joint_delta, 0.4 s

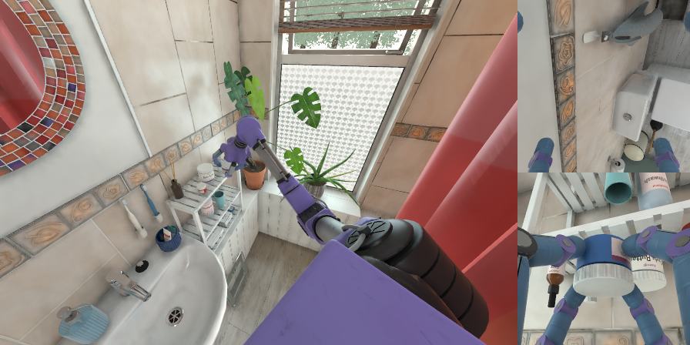R joints 33 33 99 79 -121 -4, 699 -428 510, 53 7 -84, 51 77 38, 59, tips 0 -39 178, 39 0 178, 1 39 177, -39 -1 178. L joints 41 129 139 -87 95 -98, 351 372 754, 41 15 -90, -22 -94 -26, 195, tips 0 110 179, 110 0 179, 0 -110 179, -110 0 179. Head -43 35. Camera 84 -60 971, 60 -55 -58, -68 -73 0

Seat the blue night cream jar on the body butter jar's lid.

R632348406407373554485t500512495i482495492m496486495r516503494 L501497500498502500500
